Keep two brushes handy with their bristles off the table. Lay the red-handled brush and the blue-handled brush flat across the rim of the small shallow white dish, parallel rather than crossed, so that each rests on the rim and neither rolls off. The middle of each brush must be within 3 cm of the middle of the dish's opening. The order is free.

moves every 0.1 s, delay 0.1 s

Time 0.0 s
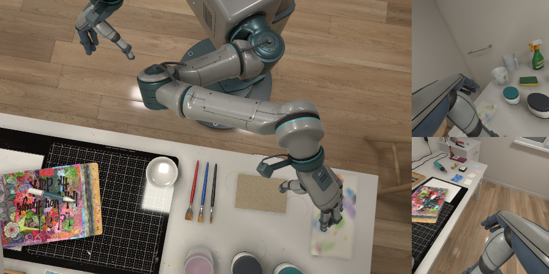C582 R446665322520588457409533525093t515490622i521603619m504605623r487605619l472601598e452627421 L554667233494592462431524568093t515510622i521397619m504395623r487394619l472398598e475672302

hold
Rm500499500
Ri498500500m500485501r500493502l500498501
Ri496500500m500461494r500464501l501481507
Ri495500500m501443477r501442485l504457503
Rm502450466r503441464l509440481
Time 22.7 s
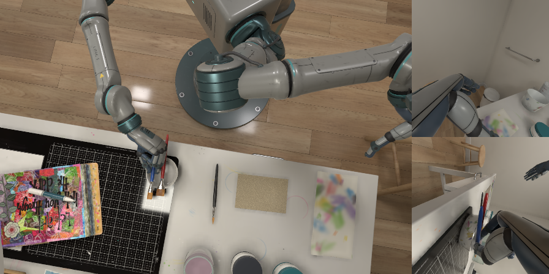C582 R462716256486550414599500484000t515540621i516562622m507533575r492529568l483530560e428693382 L603662257471565430406493533093t515510622i521397619m504395623r487394619l472398598e509637292

hold
R501499500t501505499m500500502l501501502
R502498500
R503499499
R502501499
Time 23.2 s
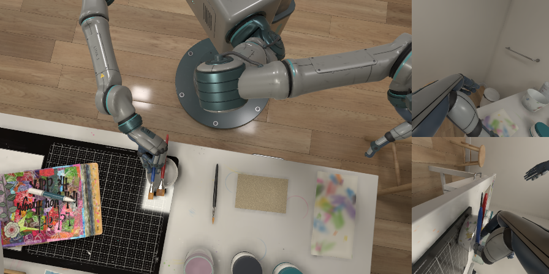C582 R463716256486550414599500484000t515540621i516562622m507533576r492529569l483531561e428693382 L603662257471565430406493533093t515510622i521397619m504395623r487394619l472398598e509637292

hold
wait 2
Rt500502499i500498500r500500499l500500501
Rt500500499i500499500m500500499r500500499l500499500
Rt500498500i500502500m500500499r499500500l501500500
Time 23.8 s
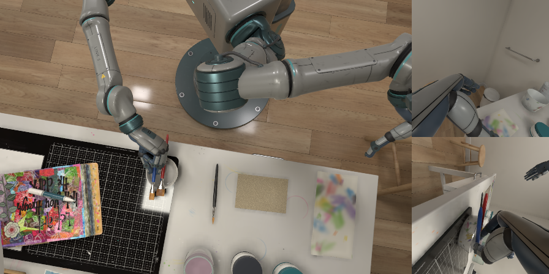C582 R462716256486550414599500484000t515539621i516562622m507533576r492529569l482531561e428693382 L603662257471565430406493533093t515510622i521397619m504395623r487394619l472398598e509637292

Rt500496500i499504500m500500501r499500500l501500500
Rm500500501r501500500
Rr501500500
Rt500496500i500499500m500501503r500500503l500500502
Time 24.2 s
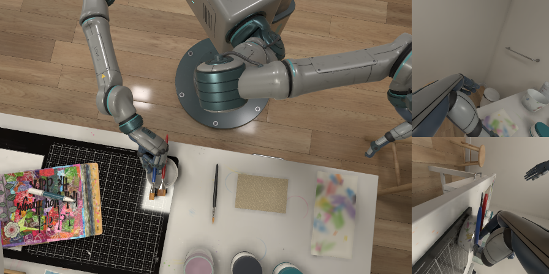C582 R462716256486550414599500484000t515536621i515565623m507533576r492529569l483531561e428693382 L603662257471565430406493533093t515510622i521397619m504395623r487394619l472398598e509637292

Rl500501504
Rm499502507r499501503l500501504
Rt500498501m499502507r500501503l500501504
Rm499502506r500501503l500501504
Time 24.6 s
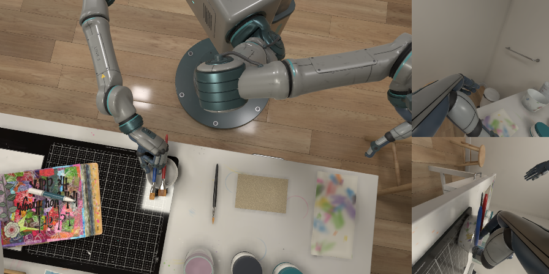C582 R462716256486550414599500484002t515532622i515564622m506535583r492530573l482531565e428693382 L603662257471565430406493533093t515510622i521397619m504395623r487394619l472398598e509637292

Rr500501503
Rm500501502r500501503l500501502
R500496500l500501502
R500487501l500500503
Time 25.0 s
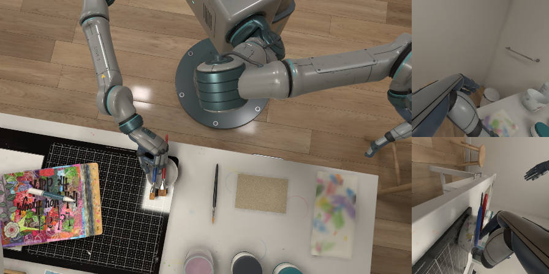C582 R462715256486550414599500484004t514531622i515564622m506536586r492531577l482532569e428693382 L603662257471565430406493533093t515510622i521397619m504395623r487394619l472398598e509637292

R501480505
R502477513
R502476520
R501477525
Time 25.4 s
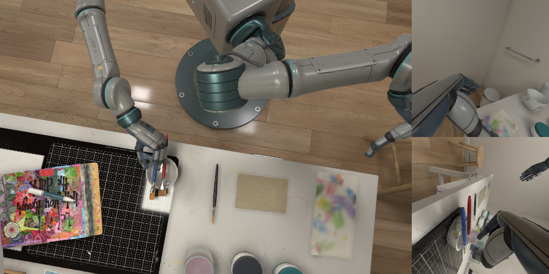C582 R463706261486550414599500484004t514531622i515564622m506536586r492532578l482532570e425687386 L603662257471565430406493533093t515510622i521397619m504395623r487394619l472398598e509637292

R502477527
R503477528
R503476529
R503476530
